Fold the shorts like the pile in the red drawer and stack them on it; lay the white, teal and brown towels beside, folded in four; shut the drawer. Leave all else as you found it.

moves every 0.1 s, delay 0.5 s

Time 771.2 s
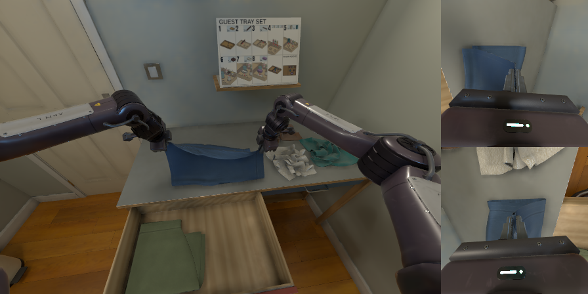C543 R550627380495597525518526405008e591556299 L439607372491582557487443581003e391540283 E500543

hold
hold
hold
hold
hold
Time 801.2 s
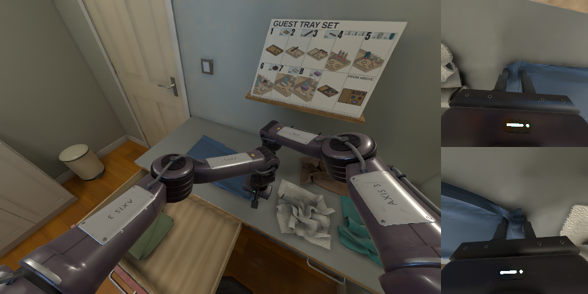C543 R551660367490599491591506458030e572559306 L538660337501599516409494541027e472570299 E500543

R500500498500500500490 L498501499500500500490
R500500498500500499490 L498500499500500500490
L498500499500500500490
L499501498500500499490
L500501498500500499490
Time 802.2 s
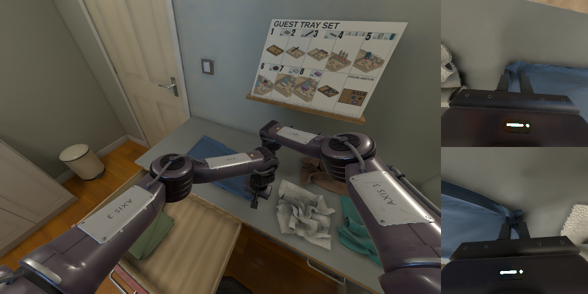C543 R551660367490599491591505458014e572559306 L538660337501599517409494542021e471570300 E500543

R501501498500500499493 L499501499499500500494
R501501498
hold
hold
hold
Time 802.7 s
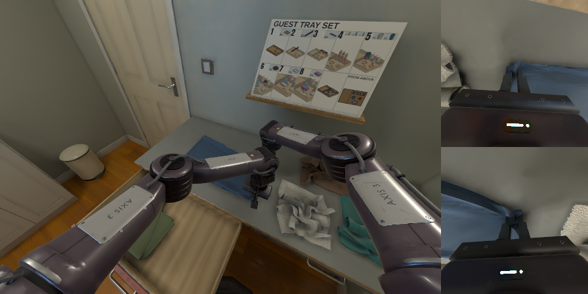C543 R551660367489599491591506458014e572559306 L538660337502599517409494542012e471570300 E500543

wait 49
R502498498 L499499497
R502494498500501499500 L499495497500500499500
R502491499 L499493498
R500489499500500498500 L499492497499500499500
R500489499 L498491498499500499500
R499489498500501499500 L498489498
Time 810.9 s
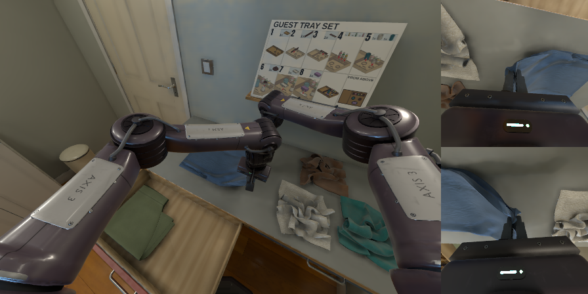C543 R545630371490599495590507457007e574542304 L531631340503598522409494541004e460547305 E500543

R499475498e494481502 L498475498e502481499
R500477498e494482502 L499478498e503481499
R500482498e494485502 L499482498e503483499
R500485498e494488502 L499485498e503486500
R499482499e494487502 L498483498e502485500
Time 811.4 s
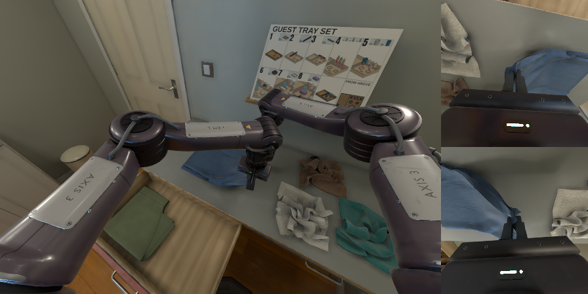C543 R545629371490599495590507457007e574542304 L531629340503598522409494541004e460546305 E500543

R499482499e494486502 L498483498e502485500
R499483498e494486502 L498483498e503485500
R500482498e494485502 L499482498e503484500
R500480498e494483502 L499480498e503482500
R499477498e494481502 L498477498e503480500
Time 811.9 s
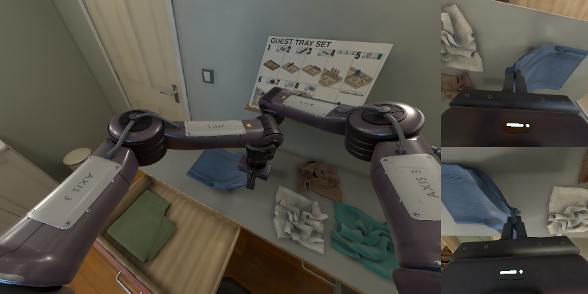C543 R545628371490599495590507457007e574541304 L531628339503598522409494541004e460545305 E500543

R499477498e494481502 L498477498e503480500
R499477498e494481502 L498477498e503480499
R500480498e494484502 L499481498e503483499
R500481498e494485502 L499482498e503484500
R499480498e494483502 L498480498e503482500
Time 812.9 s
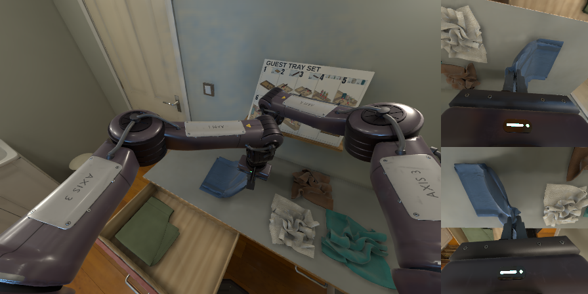C543 R545628371490599495590507457007e574542304 L531628339503598522409494541004e460546305 E500543

hold
R500499498500500500500
hold
hold
L498498497
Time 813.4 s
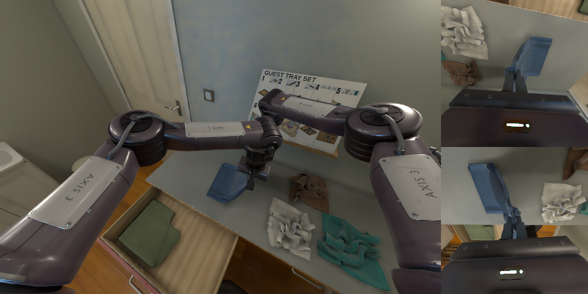C543 R545629371490599495590507457007e574541304 L531629339503598522409494541004e460545305 E500543

hold
hold
hold
hold
hold
R496486498501503504500 L492487500500503504500e506485497
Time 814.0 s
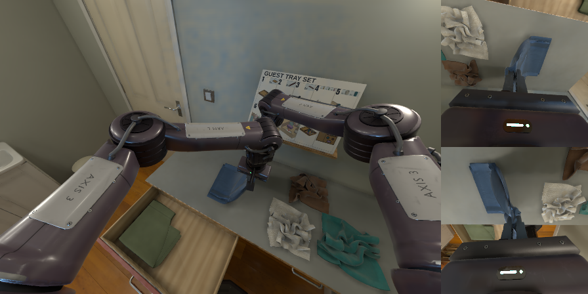C543 R545630370490599495590507457007e574541304 L531630339503598522409494541004e460545304 E500543

R493474498502505507500 L486475502501506508500e508467493
R492469497502506508500 L484470503502508509500e509463491
R492471496502507509500e513488493 L484471502502508509500e508466489
R491471497502507509500 L483471503502507509500e509467487
R491471498502507509500 L483472504503507508500e507472488
R491476497503508508500 L483476505504509507500e499483493
R492482495505510506500 L484481505505511506500e493490497
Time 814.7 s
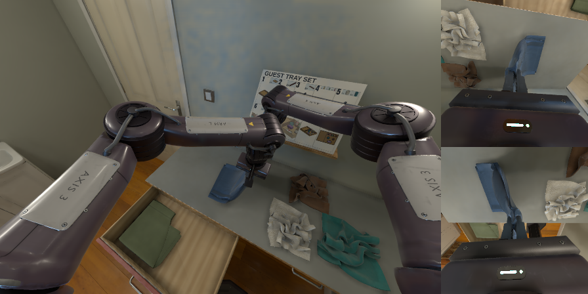C543 R544625370485599497588512454007e578539302 L528625340498597523411488545004e461538303 E500543

R493483494506511505500 L485483505506511505500
R494482494506511506500 L484483504506511505500
R494483494505510506500 L484484503506511505500
R494483493505510506500 L485484504506511505500
R493483494506511506500 L485484504506511505500
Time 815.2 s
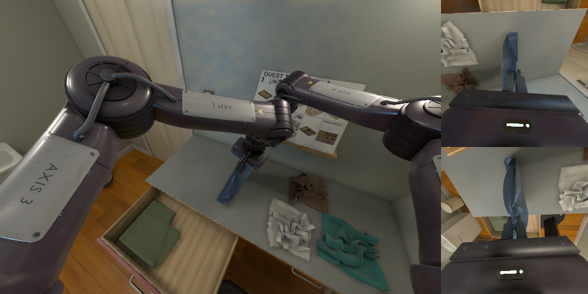C543 R539610370469595504577528443007e589535297 L519610343487595529423472557004e462521298 E500543

R493483495506511506500 L485483504506511505500
R494482495505511506500 L485483504506511505500
R494483494505511505500 L485484504506512505500
R493486491506512504500 L486486504507512504500
R491487489507513503500 L487488503507513502500e480490494
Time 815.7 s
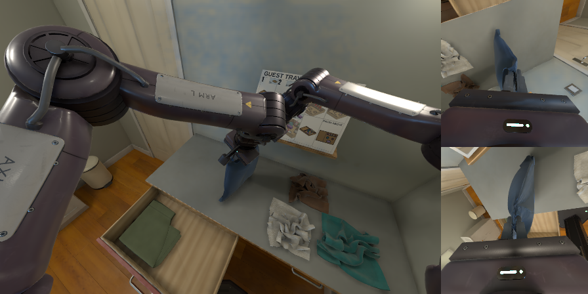C543 R536601368462590521560542432007e603536289 L511601346486589543440458568004e455514296 E500543

R491488488507513502500 L487489503507513502500
R491488488508513502500 L487489503507513502500
R492489488508513502500 L488489503507513501500
R492489488507513502500 L488489503507513501500
R492489488507513502500 L488489503507514502500
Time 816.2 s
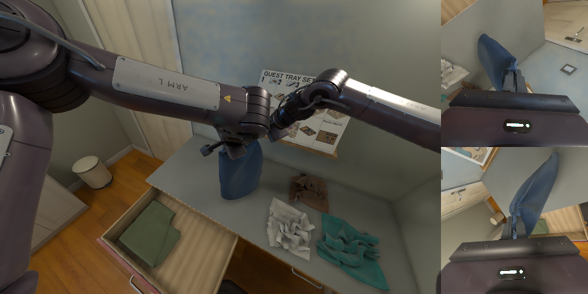C543 R533593365460583540540555426007e611539282 L504593350489582556460445574004e446507292 E500543

R492489488507513501500 L488489502507514502500
R492489488507513501500e489489509 L488489502507513502500
R492490488506513502500 L489490502507512502500e474501490
R495493492504508501500 L493493500504507501500e485500494
L498497499501502500500e495501499
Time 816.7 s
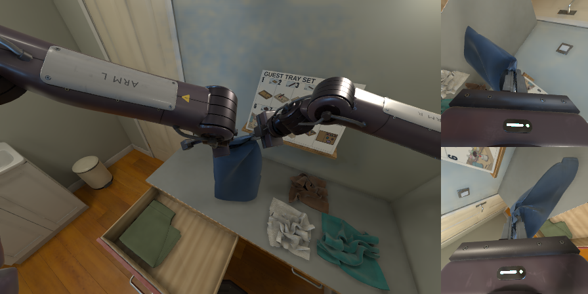C543 R530587359469574560518566427007e614539279 L498587352503574567481434573004e431503288 E500543

Le499502501
hold
hold
hold
R498498497 L497499497
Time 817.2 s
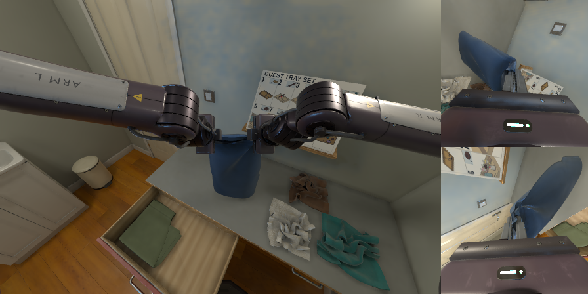C543 R527582354482566573501575433007e610534283 L493582354516566573500426567004e418503283 E500543

hold
hold
hold
hold
hold
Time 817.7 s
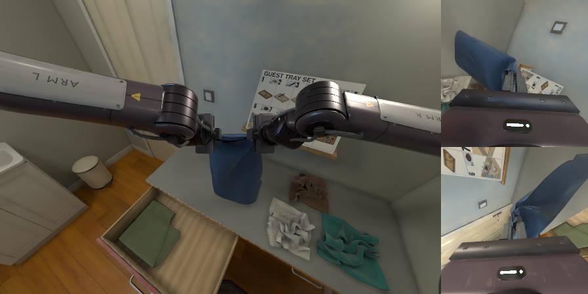C543 R527582354482566573501574433007e609534282 L493582354516566573500426567004e417503283 E500543

hold
hold
hold
hold
hold
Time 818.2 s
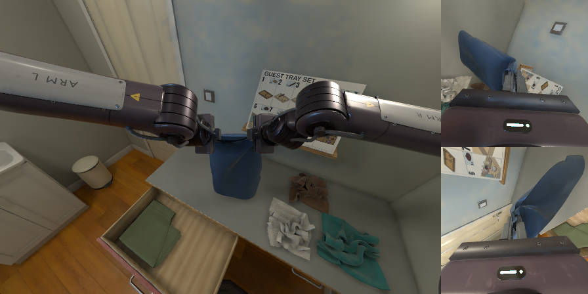C543 R527582354482566573501574433007e609534282 L493582354516566573500426567004e417503283 E500543

hold
hold
hold
hold
hold
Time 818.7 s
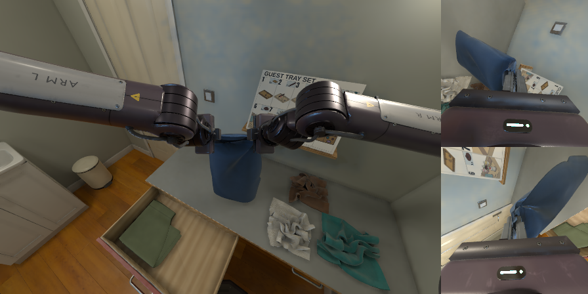C543 R527582354482566573501574433007e609534282 L493582354516566573500426567004e417503283 E500543

hold
hold
hold
hold
hold
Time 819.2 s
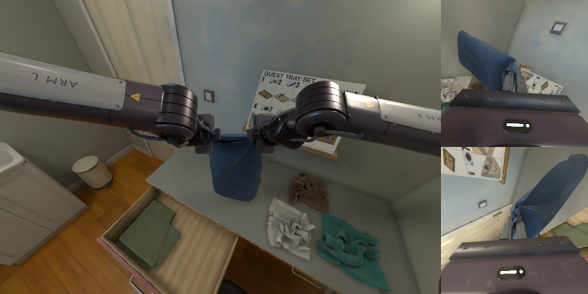C543 R527582354482566573501574433007e609534282 L493582354516566573500426567004e417503283 E500543

hold
hold
hold
hold
hold
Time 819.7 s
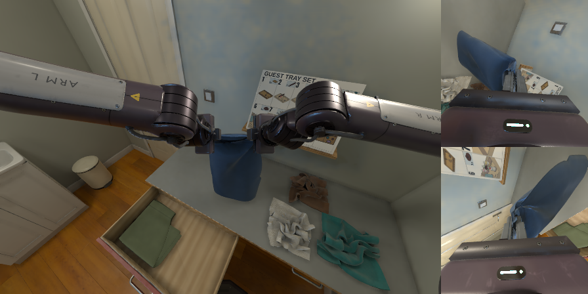C543 R527582354482566573501574433007e609534282 L493582354516566573500426567004e417503283 E500543

hold
hold
hold
hold
hold
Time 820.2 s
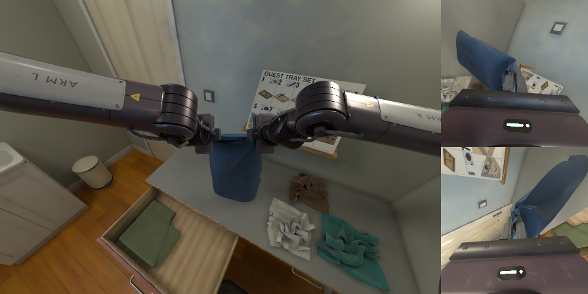C543 R527582354482566573501574433007e609534282 L493582354516566573500426567004e417503283 E500543

hold
hold
hold
hold
hold
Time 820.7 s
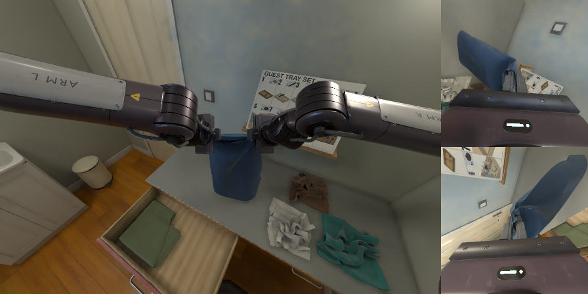C543 R527582354482566573501574433007e609534282 L493582354516566573500426567004e417503283 E500543

hold
hold
hold
hold
hold
hold
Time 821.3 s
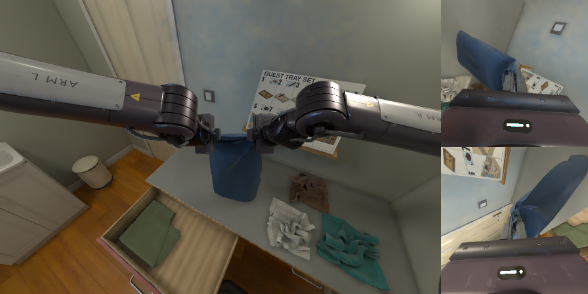C543 R527582354482566573501574433007e609534282 L493582354516566573500426567004e417503283 E500543

hold
hold
hold
hold
hold
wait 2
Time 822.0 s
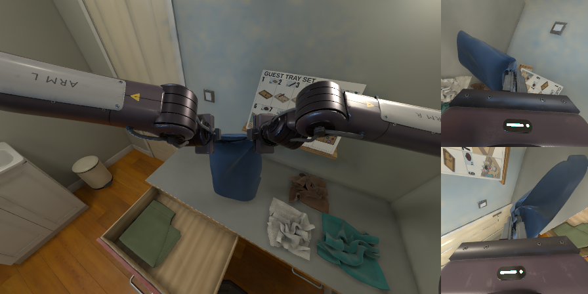C543 R527582354482566573501574433007e609534282 L493582354516566573500426567004e417503283 E500543

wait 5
B500502499
B500507497
B500514494
B499520491
B499525489
B499531487
B500536484
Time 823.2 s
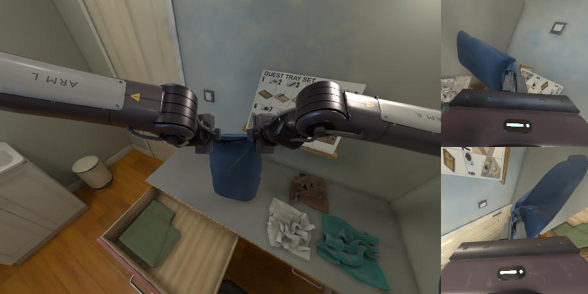C543 R527582354482566573501574433007e609534282 L493582354516566573500426567004e417503283 E500543

B500540481
B499545479
B499549478
B500553476
B500556475
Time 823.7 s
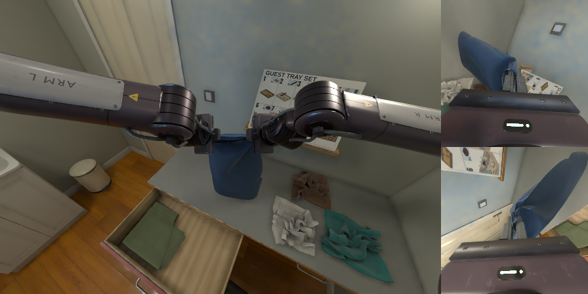C543 R526582354482566573501574433007e608534283 L492582354516566573500426567004e416503283 E500543

B499559474
B499561473
B500562471
B500564471
B500565471
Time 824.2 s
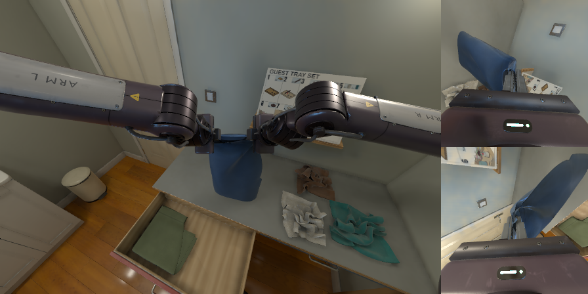C543 R526582354482566573501574433007e608534283 L493582354516566573500426567004e416503283 E500543

B499565471
B499564471
B500563471
B500562472
B500560473
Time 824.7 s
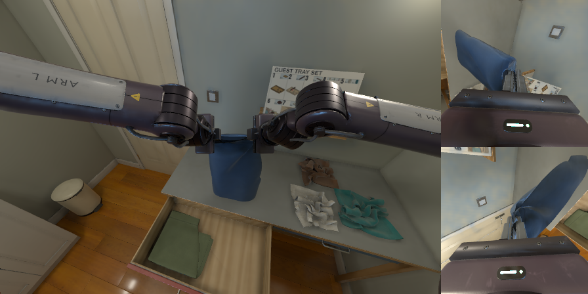C543 R527582354482566573501574433007e609534283 L493582354516566573500426567004e417503283 E500543

B499557474
B499554475
B500551477
B500546479
B499542481
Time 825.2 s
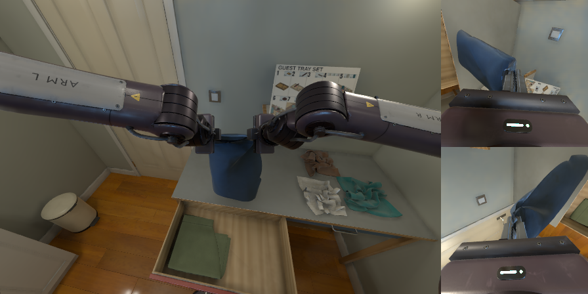C543 R527582354482566573501574433007e610534283 L493582354516566573500426567004e418503283 E500543

B499537483
B499532485
B500527488
B500522490
B500516493
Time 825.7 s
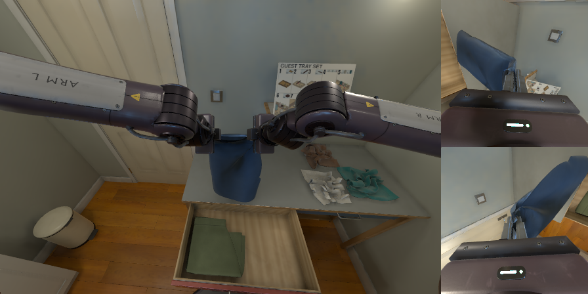C543 R527582354483566573501574433007e610534283 L493582354516566573499426567004e418503283 E500543

B499510495
hold
hold
hold
hold
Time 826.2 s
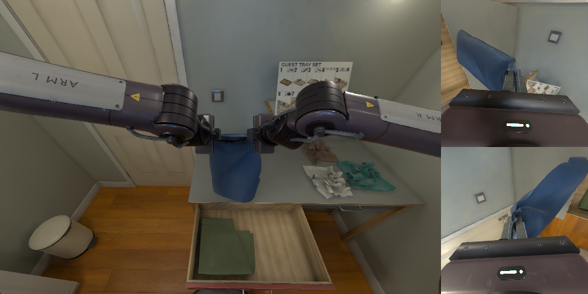C543 R527582354483566573501574433007e610534283 L493582354516566573499426567004e418503283 E500543

hold
hold
hold
hold
hold
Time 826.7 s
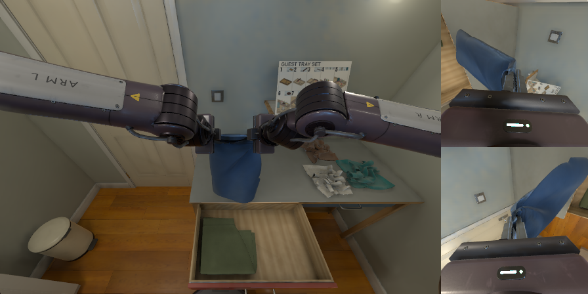C543 R527582354482566573501574433007e609534283 L493582354516566573500426567004e417503283 E500543

hold
hold
hold
hold
hold
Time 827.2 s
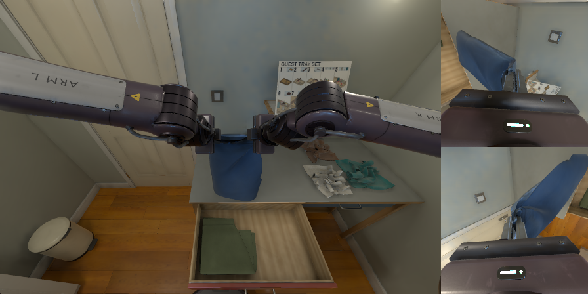C543 R527582354482566573501574433007e610534282 L493582354516566573500426567004e418503283 E500543

hold
hold
hold
hold
hold
